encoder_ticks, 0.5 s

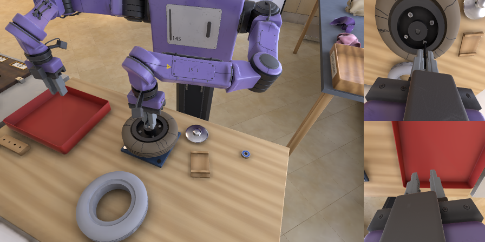R joints 115 86 69 112 -49 -115 63, 431 -420 172, 0 0 -100, 0 -100 0, 25. L joints 80 5 104 78 -58 -126 -68, 490 -62 153, 0 0 -100, 7 100 0, 8. Torso joints 713. Base. Camera 898 123 637, -67 -13 -73, -22 98 2
3359,3031,2836,3317,1491,743,2762,25,2959,2101,3234,2941,1388,612,1275,8,713,0,0,2048

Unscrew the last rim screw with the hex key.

3358,3031,2835,3317,1489,744,2761,25,2862,2064,3349,2945,1358,465,586,0,713,0,0,2048
